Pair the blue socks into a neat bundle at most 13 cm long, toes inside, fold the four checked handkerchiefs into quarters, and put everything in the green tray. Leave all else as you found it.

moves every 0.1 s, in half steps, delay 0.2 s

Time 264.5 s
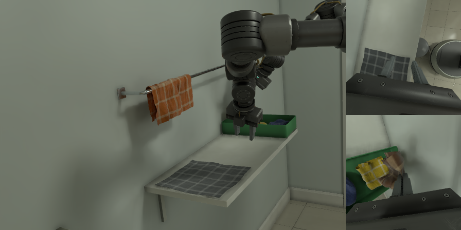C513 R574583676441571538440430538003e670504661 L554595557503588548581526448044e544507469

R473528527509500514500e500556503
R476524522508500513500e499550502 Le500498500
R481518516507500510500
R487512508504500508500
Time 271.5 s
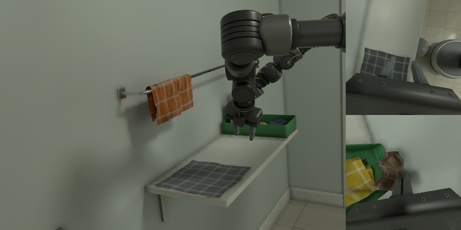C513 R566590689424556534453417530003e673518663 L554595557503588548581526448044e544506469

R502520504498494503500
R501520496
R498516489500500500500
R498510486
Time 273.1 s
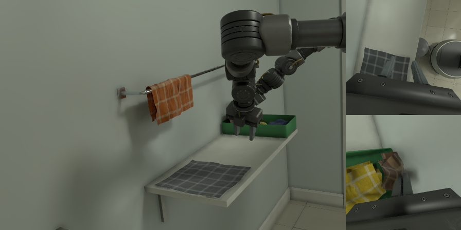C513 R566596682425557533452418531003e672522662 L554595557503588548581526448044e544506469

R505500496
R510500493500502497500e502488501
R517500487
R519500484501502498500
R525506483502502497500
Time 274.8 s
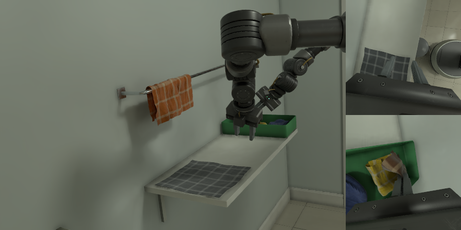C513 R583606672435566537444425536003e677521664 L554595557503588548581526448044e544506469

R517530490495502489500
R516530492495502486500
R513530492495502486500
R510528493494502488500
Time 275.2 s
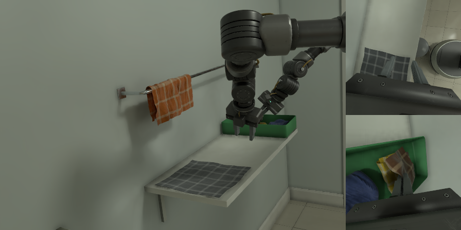C513 R587613670441573536439431539003e676523663 L554595557503588548581526448044e544506469

R509526494494502488500
R505520496496500492500
R504514498496500495500
hold
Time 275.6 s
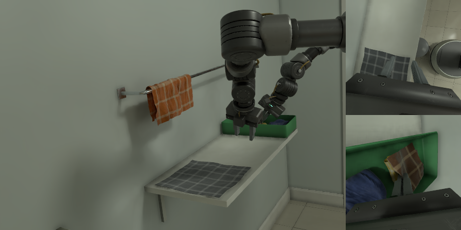C513 R588617669447578534434437542003e673524662 L554595557503588548581526448044e544506469

hold
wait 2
R500500500500500500511
hold
hold
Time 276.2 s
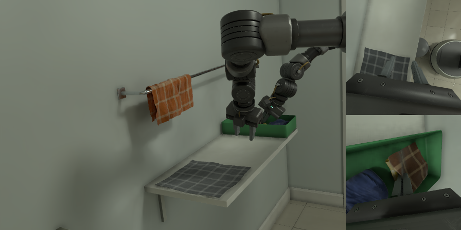C513 R589619668448579533434439543003e673524662 L554595557503588548581526448044e544506469

hold
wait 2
R501498498
R505494496
R509490494e503488502
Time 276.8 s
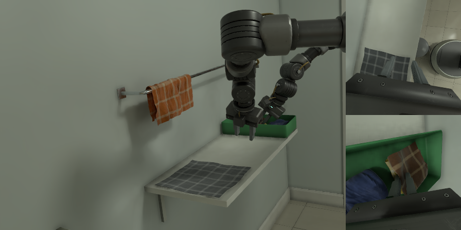C513 R589619668448579533434439543014e673524662 L554595557503588548581526448044e544506469

R513486492
R515480489
R518474489
R520468490
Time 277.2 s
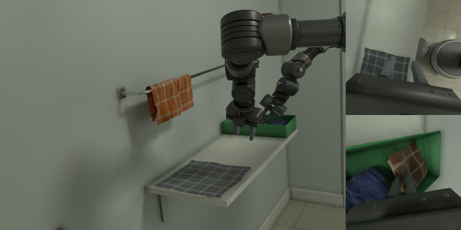C513 R591616667448579533434439543014e674522663 L554595557503588548581526448044e544506469

R520466490500500497500
R519462491498500496500
R514460498496500495500
R508460503496500492500e502464501
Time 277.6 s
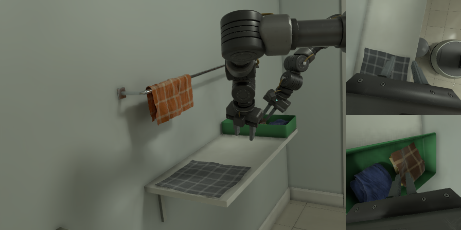C513 R595610665449579533433439543014e677518664 L554595557503588548581526448044e544506469

R502460507494500491500e496464499
R499462512496500492500e497466498
R500474510496500495500e501476498
hold
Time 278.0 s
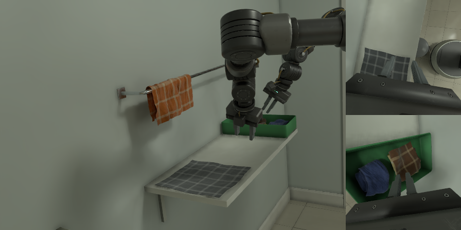C513 R596602666453583530430444545014e679511665 L554595557503588548581526448044e544506469

hold
hold
hold
R494502505500500497497
R485504514500500497495
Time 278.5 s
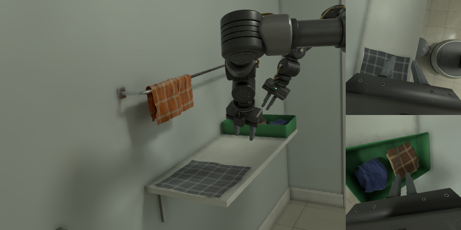C513 R596599667454584529429446545014e679508665 L554595557503588548581526448044e544506469

R474506523499500494500
R467510528498502493492
R462514532499502492500
R462518535499502492500
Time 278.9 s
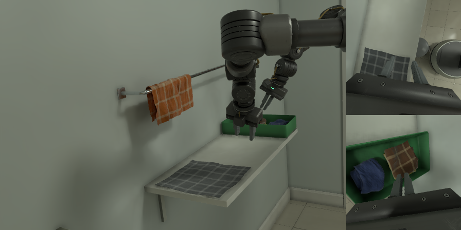C513 R594600669456585529428448545007e676509664 L554595557503588548581526448044e544506469

R460520535499502492500
R459524537497502490500
R457528535497502490500
R460532535498502493500
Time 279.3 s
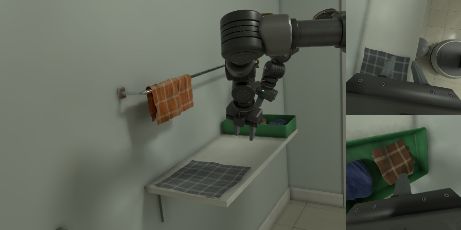C513 R584604677463589528425454548000e663513658 L554595557503588548581526448044e544506469

R464536529499500494500
R475540521499500494500
R486540512
R492538507
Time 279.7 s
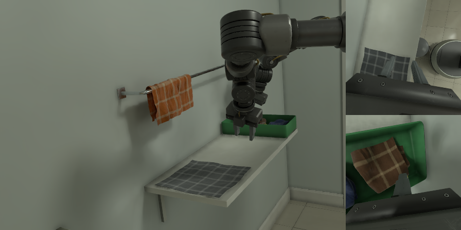C513 R576611684468591526423459549000e651521650 L554595557503588548581526448044e544506469

R495532504
R499524502
R500514500
R500508500
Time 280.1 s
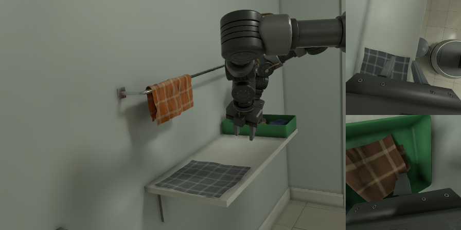C513 R575619685469591526423460549000e648528646 L554595557503588548581526448044e544506469

R500508500
R500512500
R500514500
R500512500
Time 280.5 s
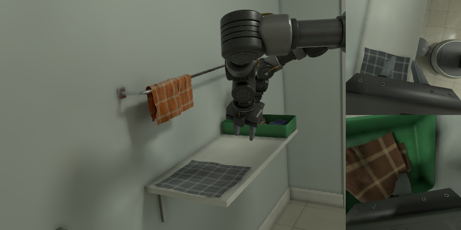C513 R575621685469591526423460549000e648529645 L554595557503588548581526448044e544506469

R502510501
hold
R501504498
R501502498
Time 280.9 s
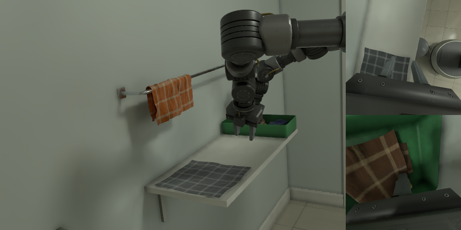C513 R575623685469591526423459549000e647531645 L554595557503588548581526448044e544506469

R500492500
R503480500
R506468499
R510460497e515458521
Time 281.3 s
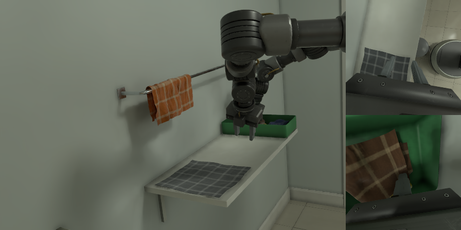C513 R575622685469591526423459549000e648529646 L554596557503588548581526448044e544506469

R522454494500500497500
R536458491499502494500
R547470487499502494500
R552488483499500494500
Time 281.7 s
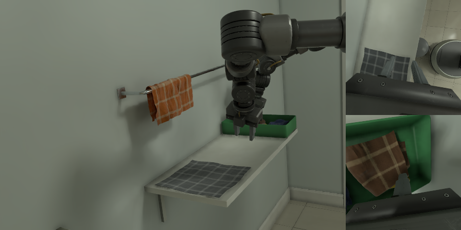C513 R579613684470592526422461549000e653520651 L554595557503588548581526448044e544506469

R552504483
R546518484498500499500
R533530489
R516534495
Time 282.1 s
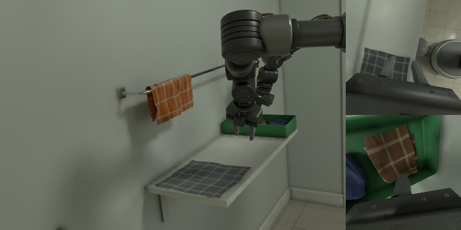C513 R589613681472592526422463550000e661517657 L554595557503588548581526448044e544506469

R504532498
R501524498
R500514500
R501510498
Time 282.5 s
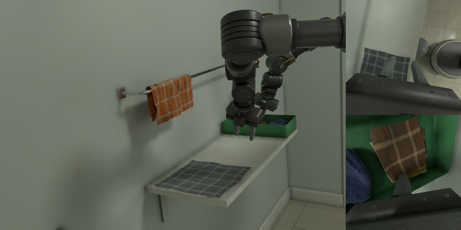C513 R591619680472593526422463550000e662520657 L554595557503588548581526448044e544506469

R501510498
R500510500
R499512502
R500512500
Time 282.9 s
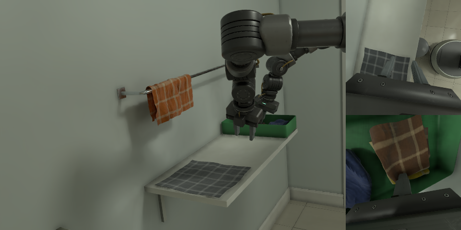C513 R591621680472593526422463550000e662523657 L554595557503588548581526448044e544506469

R500510500
R500506500
hold
hold
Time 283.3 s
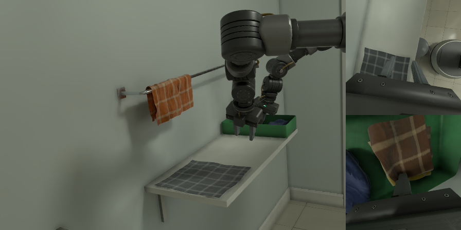C513 R591623680472593526422463550000e662524656 L554595557503588548581526448044e544506469

hold
R501490498e497488500
R502478497
R502462494
R506452492500500503510
R509444481500498507507
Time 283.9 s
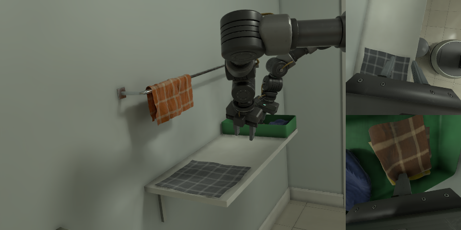C513 R592621679472593526422463550000e662521657 L554595557503588548581526448044e544506469

R513442475499498509509
R516442467499498509500
R517444463500498510508e540458517
R517448460500496510500
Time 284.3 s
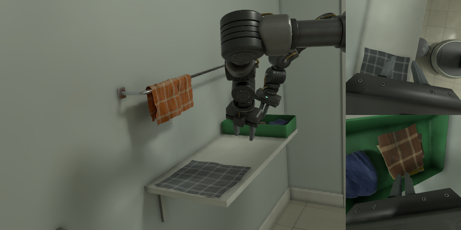C513 R593609675468591525423459549004e670513661 L554595557503588548581526448044e544506469

R516450457501498508505
R513454455501498506500
R510458453501500506503
R507464456502500504500
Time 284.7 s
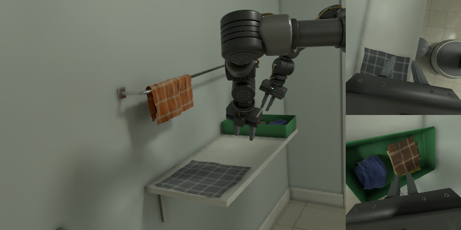C513 R597599667461589525425454548017e677506664 L554595557503588548581526448044e544506469

R505470459502500504500
R504480468
R504488478502500501500
R501494488
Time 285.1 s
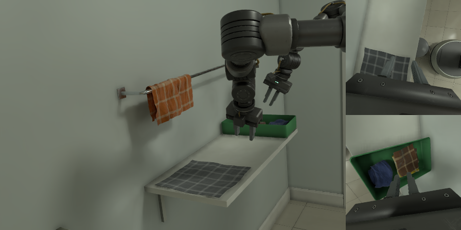C513 R598592658458587526427451547020e677503664 L554595557503588548581526448044e544506469

R501498496500500500503
hold
R500500500
hold
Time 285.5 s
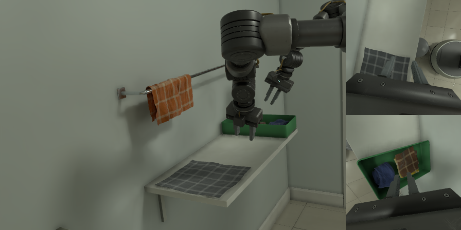C513 R599591656458587527427450547023e677502663 L554595557503588548581526448044e544506469

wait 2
R494490488500500503500 L495494496500500503500
R487478473499498504504 L490486490498498506500
R477462456499498504500 L482474484499498509500
R471450444501498506507e465468480 L475466480499498512500
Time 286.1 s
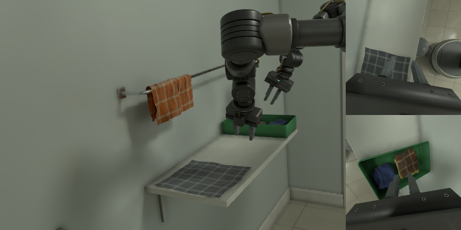C513 R598589654457586526427449547023e676501663 L553594557501588548581527448044e544505468

R464444434501496508500e460458473 L469458475498496513500
R459438428500496510504 L467454471497496515500
R455438425499496509500 L462450470497496518500
R455438425499496509503 L462448470497496518500
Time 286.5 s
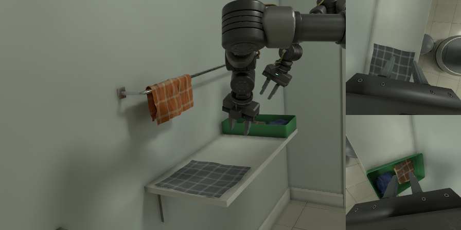C513 R592579643452584526429446545034e670496660 L548587553494588547580533449044e545501465

R453438426499496509500 L460444471498496516500e512454474
R450440426499496509500 L460442471498496516500
R447438427499496509500 L456436468498494516500
R449438428499496509503e454456444 L455432467498494516500
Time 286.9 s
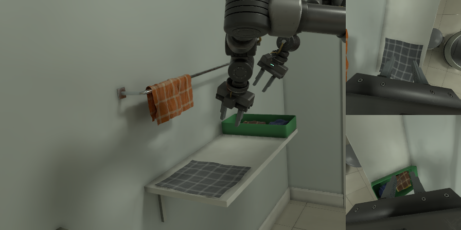C513 R581565626446581523432441543037e658486650 L539575546481587545576542451044e547490458

R446436428500496507500 L453428466500494517500
R444438427500496507500 L453426463500494517500
R441440428499496509500 L450424464500494517500
R441442432499496509503 L449426465500494517500
